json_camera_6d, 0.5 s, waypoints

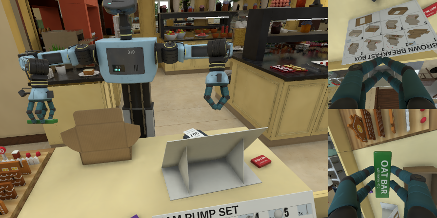R -514 46 832, 1 99 10, 5 -10 99, 28, tips 18 -22 130, 19 23 131, -19 22 130, -19 -22 131. L 205 -12 771, 1 100 10, 100 0 -4, 0, tips 18 7 131, 19 -6 130, -19 -6 130, -19 7 131. Base. Camera 1491, -3 -90 -44
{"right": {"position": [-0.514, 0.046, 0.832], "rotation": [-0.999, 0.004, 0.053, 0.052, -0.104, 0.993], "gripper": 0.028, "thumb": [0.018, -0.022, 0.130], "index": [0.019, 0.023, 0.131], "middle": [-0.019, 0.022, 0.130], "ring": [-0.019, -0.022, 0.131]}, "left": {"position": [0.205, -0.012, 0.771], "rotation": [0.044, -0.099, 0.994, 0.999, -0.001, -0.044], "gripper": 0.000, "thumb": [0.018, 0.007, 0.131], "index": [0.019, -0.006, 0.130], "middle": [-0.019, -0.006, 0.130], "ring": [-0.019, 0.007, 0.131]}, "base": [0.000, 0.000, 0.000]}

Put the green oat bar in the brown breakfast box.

{"right": {"position": [-0.513, 0.046, 0.832], "rotation": [-0.998, 0.001, 0.060, 0.060, -0.108, 0.992], "gripper": 0.013, "thumb": [0.018, -0.010, 0.127], "index": [0.019, 0.004, 0.124], "middle": [-0.019, 0.004, 0.124], "ring": [-0.019, -0.005, 0.125]}, "left": {"position": [0.206, -0.010, 0.770], "rotation": [0.044, -0.100, 0.994, 0.999, 0.000, -0.044], "gripper": 0.000, "thumb": [0.018, 0.004, 0.130], "index": [0.019, -0.004, 0.129], "middle": [-0.019, -0.002, 0.129], "ring": [-0.019, 0.002, 0.129]}, "base": [-0.049, 0.116, -0.259]}
